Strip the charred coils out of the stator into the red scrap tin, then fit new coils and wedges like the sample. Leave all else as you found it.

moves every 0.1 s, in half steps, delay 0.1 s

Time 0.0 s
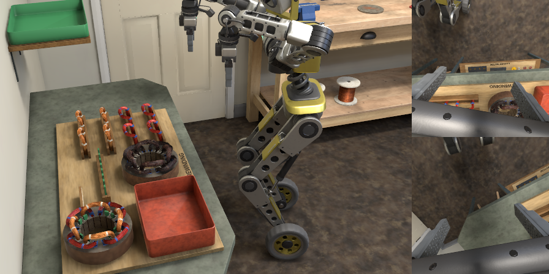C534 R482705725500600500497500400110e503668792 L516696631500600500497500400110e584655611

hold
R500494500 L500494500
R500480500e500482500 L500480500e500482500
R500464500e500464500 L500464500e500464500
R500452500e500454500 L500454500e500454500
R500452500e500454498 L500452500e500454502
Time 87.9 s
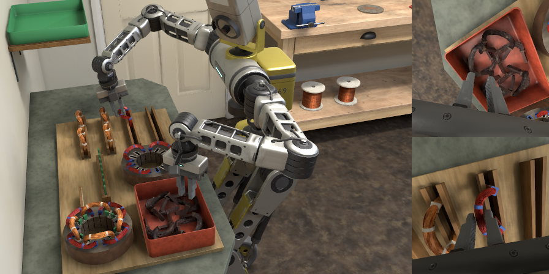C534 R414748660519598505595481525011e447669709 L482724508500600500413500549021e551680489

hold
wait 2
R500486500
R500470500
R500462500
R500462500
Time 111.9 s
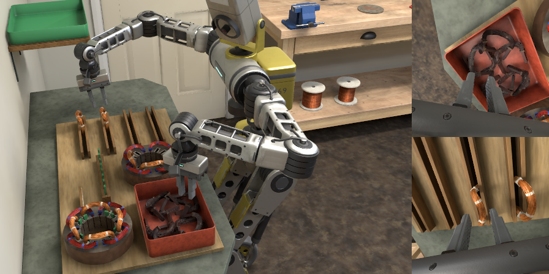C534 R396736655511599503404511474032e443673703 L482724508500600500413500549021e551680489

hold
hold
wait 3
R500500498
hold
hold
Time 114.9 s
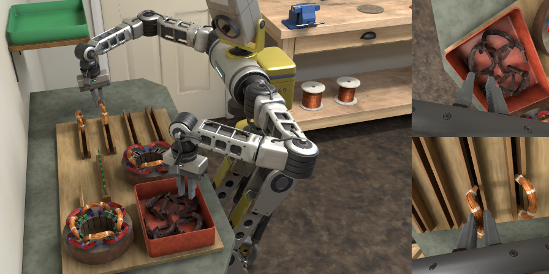C534 R397733655511599503404511474012e443671703 L482724508500600500413500549021e551680489

R530436466500528500500
R553452438500548500500
R572478414500566500500
R581496403500576500500e495480478
R583500402500578498500e492474470
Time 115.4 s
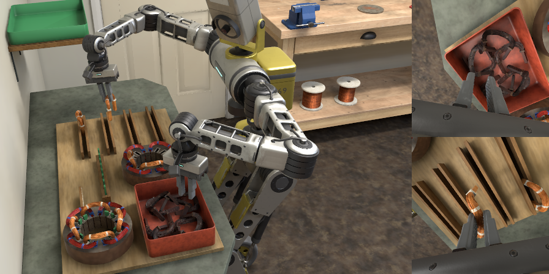C534 R412723637510599498403510521012e443665701 L482724508500600500413500549021e551680489

R583500402498580498500
R581500401498580500500
R581500401500578500500
R581500403500578500500
R578504409500576500500
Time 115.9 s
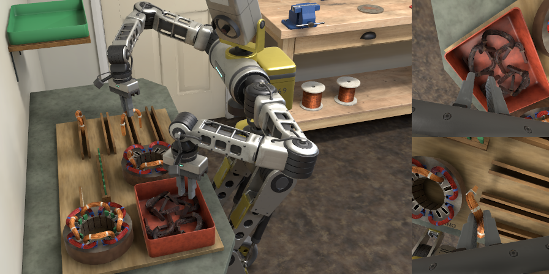C534 R434723611506599491441511580012e440659687 L482724508500600500413500549021e551680489

R569510419498568500500
R547524445498546500500
R523534472498524500500e497500467
R506526491498510498500
R500508498
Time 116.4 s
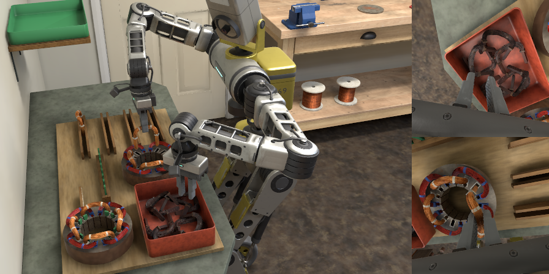C534 R445729598503599489473512596012e439656674 L482724508500600500413500550021e551680489

hold
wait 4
R498500502
hold
R500500500
hold
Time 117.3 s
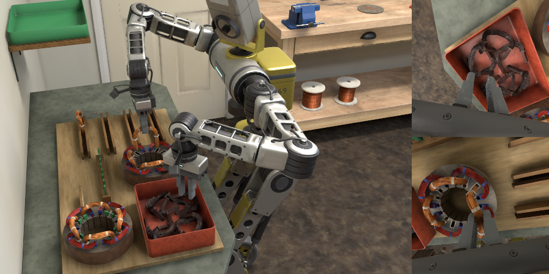C534 R445729598503599489474512596012e439657674 L482724508500600500413500549021e551680489

hold
R500508500502500500500
R500516498
R500522498
R500524500
R502534500
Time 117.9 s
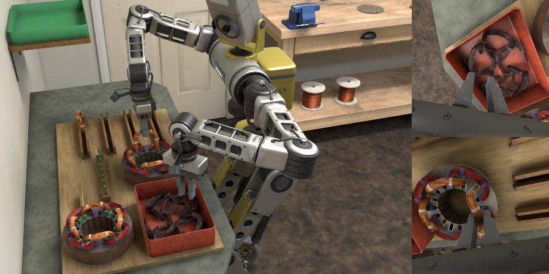C534 R445734598503599490474511596012e438658673 L482724508500600500413500549021e551680489

R500544500
R500542500
R500530500
R500516500
hold
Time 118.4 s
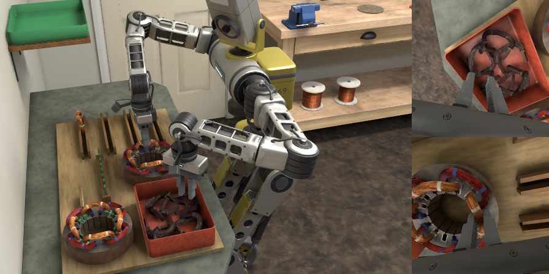C534 R445743598503599490474511596012e437663671 L482724508500600500413500549021e551680489

hold
R500498500500500500514
hold
hold
hold
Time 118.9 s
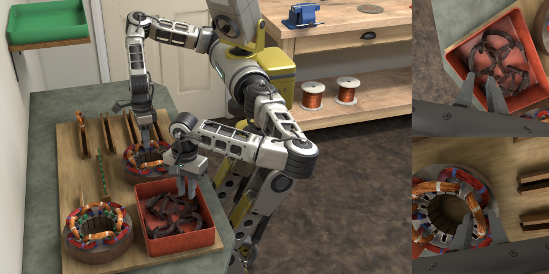C534 R445742598503599490474511596026e437663671 L482724508500600500413500549021e551680489

R500498500
R500478500
R495458505500504500506
R468456524502522500500
R437468545506540501500
R415484559508552500500
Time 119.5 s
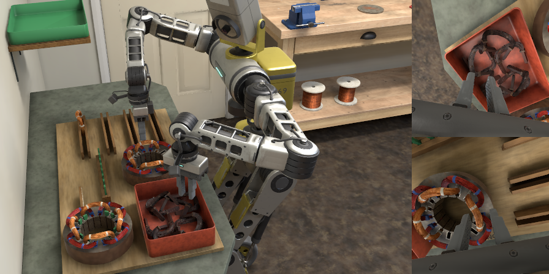C534 R436734605501600492493508599032e438659677 L482724508500600500413500549021e551680489

R408494566508558500500e508492539
R404500571508560500500
R402500571509560498500
R405502569509560496500
R405500569509560498500
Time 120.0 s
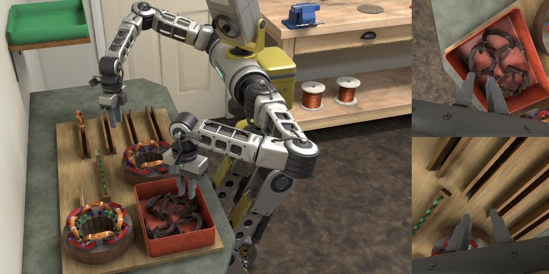C534 R412734622501600499543501590032e440659686 L482724508500600500413500549021e551680489

R407500569509560498500
R407500569507560495500
R407500567508560493500
R408500566508560493500
R415500561505556495500
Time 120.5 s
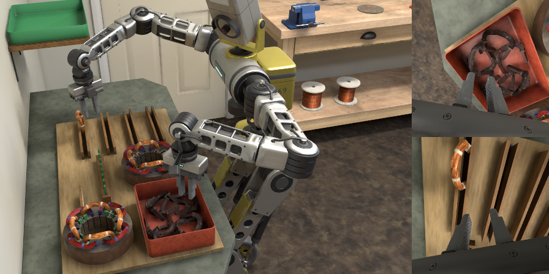C534 R387733640507600504584492553032e438665683 L482724508500600500413500549021e551680489

R422500554503550497500
R444510539503536497500
R464520523502522498500
R483518511500510500500
hold
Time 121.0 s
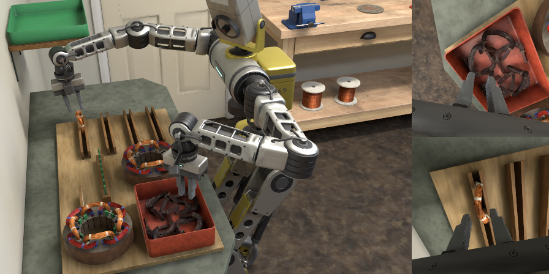C534 R375736649511599503596488526032e435673674 L482724508500600500413500549021e551680489

R498500502
hold
R500500500502500500500
hold
hold
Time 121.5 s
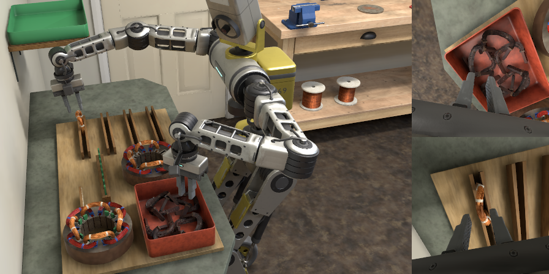C534 R374737649511599503596489526032e435673674 L482724508500600500413500549021e551680489

R500516500
R502530500
R503536503
R503532503
R502522500
